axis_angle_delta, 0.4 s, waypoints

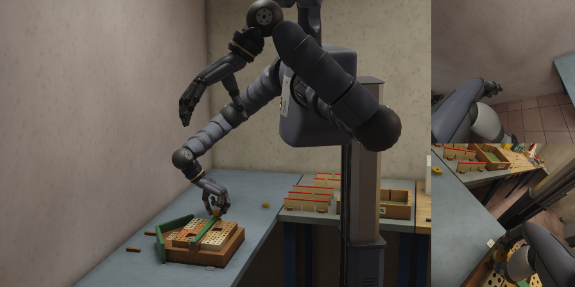R 328 -203 97, 0 0 -100, -99 14 0, 18, tips 14 28 124, 24 61 126, 6 61 125, -10 40 62, -21 39 56. L 354 496 568, 0 0 -100, -100 0 0, 96, tips 15 12 123, 21 -106 124, 4 -106 125, -13 -107 122, -28 -104 102. Base. Camera 410 1639 797, -5 -97 -24, -100 6 -4

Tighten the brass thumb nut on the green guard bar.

right position: -0.1 0.0 0.0; rotation: 0.00 0.00 -1.00 39.4; gripper: 0.2; thumb: 0.5 3.4 -1.4; index: -0.4 -1.7 -0.7; middle: 0.0 -1.6 -0.7; ring: 0.0 0.0 -0.4; little: 0.0 0.1 -0.3
left position: 0.0 -0.1 0.0; rotation: 0.85 -0.52 0.06 0.1
base: 0.0 0.0 0.0
